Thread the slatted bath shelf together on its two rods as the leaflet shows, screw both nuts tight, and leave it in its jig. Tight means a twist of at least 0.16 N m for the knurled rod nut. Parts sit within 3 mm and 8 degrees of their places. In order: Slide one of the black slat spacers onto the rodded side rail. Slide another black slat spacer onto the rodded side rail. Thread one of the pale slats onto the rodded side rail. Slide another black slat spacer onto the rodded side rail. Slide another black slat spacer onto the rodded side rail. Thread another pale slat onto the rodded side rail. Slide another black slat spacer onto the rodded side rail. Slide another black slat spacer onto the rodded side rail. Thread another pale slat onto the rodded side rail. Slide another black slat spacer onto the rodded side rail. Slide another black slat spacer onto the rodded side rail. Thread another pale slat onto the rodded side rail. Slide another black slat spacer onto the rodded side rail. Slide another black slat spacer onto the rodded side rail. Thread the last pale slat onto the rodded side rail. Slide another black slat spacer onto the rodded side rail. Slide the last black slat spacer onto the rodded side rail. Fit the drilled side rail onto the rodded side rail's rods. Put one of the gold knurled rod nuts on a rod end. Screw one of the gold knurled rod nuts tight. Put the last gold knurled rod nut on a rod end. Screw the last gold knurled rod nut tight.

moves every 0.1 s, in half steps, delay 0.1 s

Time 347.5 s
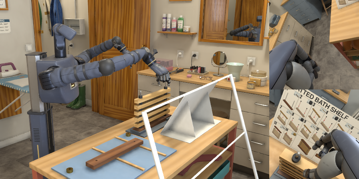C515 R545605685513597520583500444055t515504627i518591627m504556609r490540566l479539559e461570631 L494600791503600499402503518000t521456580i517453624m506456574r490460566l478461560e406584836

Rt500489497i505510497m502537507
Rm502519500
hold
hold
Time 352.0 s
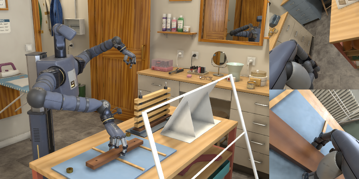C515 R478660566489599487575500434064t515508625i523586626m506586626r490540566l479539560e391592560 L494600791503600499402503518000t521456580i517453624m506456574r490460566l478461560e406585836

Ri501496500m500495500
Rt500503500i501496500m500495500
Rt500503500i500496500m500495500
Rt500503500i500495500m500495500
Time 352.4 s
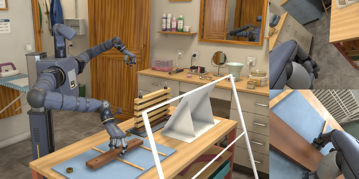C515 R478660566489599487575500434054t515511625i524582626m506580626r490540566l479539560e391592560 L494600791503600500402503518000t521456580i517453624m506456574r490460566l478461560e406585836

Rt500504500i500495500m500499500
Ri500495500
Ri500498499m500497499
Rt501512499i499494499m500492498r500500497l500500498
Rt501521496i499490498m500488497l501500497
Rt502525495i499488498m500487496r500500497
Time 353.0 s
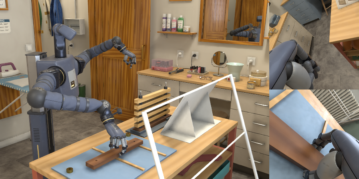C515 R478660566489599487575500434049t515513625i524578625m506578625r490540564l479539558e391592560 L494600791503600500402503518000t521456580i517453624m506456574r490460566l478461560e406585836

R500496500t502526495i499487498m500486497r500500497l501501497
R500484500i499486498r500500497
R500468500m499486497r500500497l500500498
R501448503m499486496r500500497l500500498
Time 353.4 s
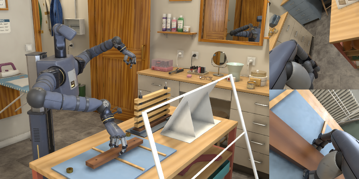C515 R478658566489599487575500434048t515514625i524577625m507577626r490540561l479540555e390591560 L494600791503600500402503518000t521456580i517453624m506456574r490460566l478461560e406585836

R501430505e494484499
R503412515i498487498r500501497l500501498e497480501
R504400525e503480502
R504396537e515482502
